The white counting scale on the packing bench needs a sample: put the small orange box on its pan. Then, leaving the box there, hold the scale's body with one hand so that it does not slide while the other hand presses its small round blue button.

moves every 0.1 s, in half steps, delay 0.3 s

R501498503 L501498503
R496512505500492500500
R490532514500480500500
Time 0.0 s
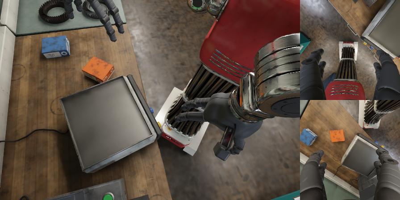C566 R466583345500600500585500448126t518426647i518574647m482574647r482426647e491534423 L541595273500600500415500552126t518574647i518426647m482426647r482574647e622548262

R483550520500472500500
R480556523500466500500
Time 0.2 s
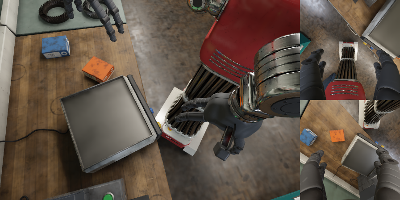C566 R466584345500600500586500450126t518426647i518574647m482574647r482426647e490535423 L542595273500600500415500552126t518574647i518426647m482426647r482574647e622548262

R481556521500464500500
R481554519500462500500 L502496501
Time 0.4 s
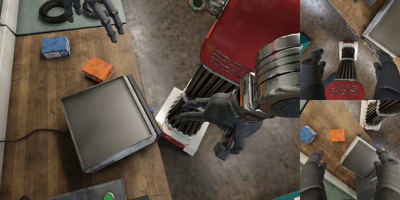C566 R464589347500600500591500459126t518426647i518574647m482574647r482426647e488539425 L542595273500600500415500552126t518574647i518426647m482426647r482574647e622548262

R483552520500462500500
R483550520500462500500
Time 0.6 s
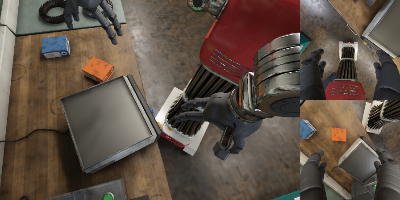C566 R462595349500600500596500471126t518426647i518574647m482574647r482426647e486544427 L541595273500600500415500552126t518574647i518426647m482426647r482574647e622548262

R483550520500462500500
R484548518500464500500
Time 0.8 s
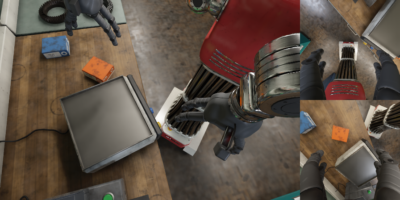C566 R460601351500600500599500484126t518426647i518574647m482574647r482426647e483549430 L541594273500600500415500552126t518574647i518426647m482426647r482574647e622548262

R484548518499464502500e483560516
R483548520499462502500
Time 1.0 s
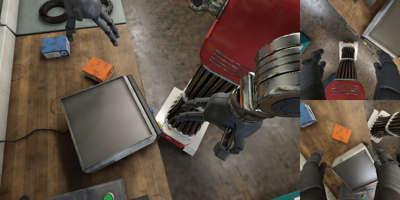C566 R458607353500600500600500499126t518426647i518574647m482574647r482426647e481554431 L541594273500600500415500552126t518574647i518426647m482426647r482574647e622548262

R483546520500462500500
R484546518500462500500
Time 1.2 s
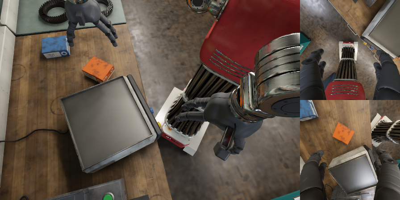C566 R456612355500600500599500512126t518426647i518574647m482574647r482426647e480561433 L542594273500600500415500552126t518574647i518426647m482426647r482574647e622548262

R485546516502464501500e495544511
R485548516502462501500e500528513
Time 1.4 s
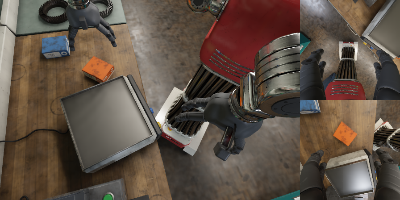C566 R454618357500600500597500526126t518426647i518574647m482574647r482426647e478567435 L541594273500600500415500552126t518574647i518426647m482426647r482574647e622548262

R484548518500462500500
R486550519499464502500
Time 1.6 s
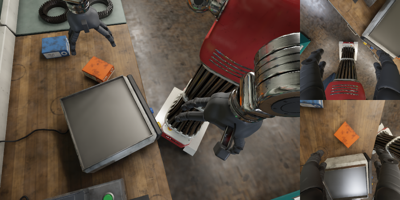C566 R453623358500600500592500539126t518426647i518574647m482574647r482426647e478573436 L541594273500600500415500552126t518574647i518426647m482426647r482574647e622548262

R486550519499464502500
R486552517500462500500
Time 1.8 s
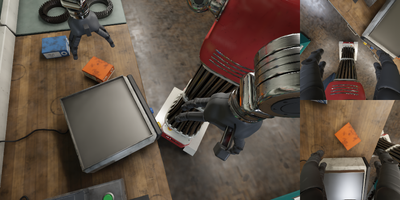C566 R451628360501600500586499551126t518426647i518574647m482574647r482426647e478574437 L541595273500600500415500552126t518574647i518426647m482426647r482574647e622548262

R487554515500462500500
R487558515500464500500
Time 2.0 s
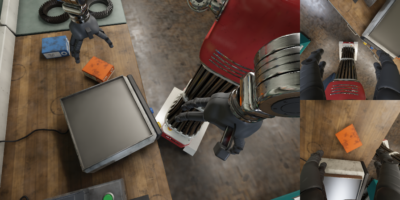C566 R449634362500600500578500562126t518426647i518574647m482574647r482426647e479574439 L541594273500600500415500552126t518574647i518426647m482426647r482574647e622548262

R488560513500464500500
R490564512500464500500
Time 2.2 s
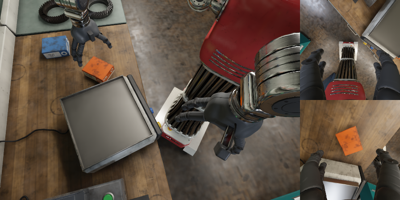C566 R448640363500600500569500573126t518426647i518574647m482574647r482426647e479574439 L541594273500600500415500552126t518574647i518426647m482426647r482574647e622548262

R493562508499470502500
R498556506499484502500
